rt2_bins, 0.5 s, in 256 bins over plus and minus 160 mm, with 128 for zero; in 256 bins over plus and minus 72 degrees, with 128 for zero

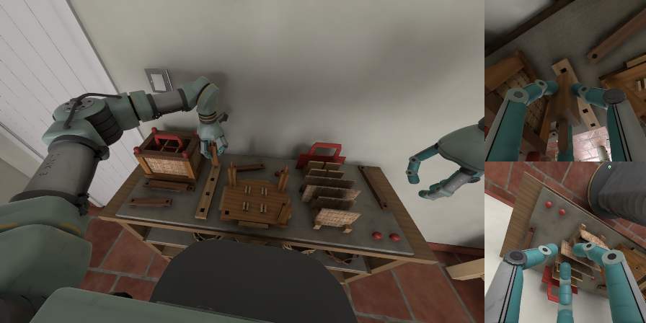R 375 -376 266, 0 0 -100, 0 100 0, 26, tips 0 -21 146, 18 10 146, -18 10 146. L 570 188 125, 0 0 -100, 6 -100 0, 24, tips 0 19 146, 19 -10 146, -18 -9 146. Base. Camera 107 9 569, 69 9 -72, 13 -99 0

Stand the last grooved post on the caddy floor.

0 128 128 128 128 128 128 208 128 128 128 128 128 128 128 128 128 91 112 134 127 129 199 239 128 128 128 127 127 128 129 127 128 128 128 128
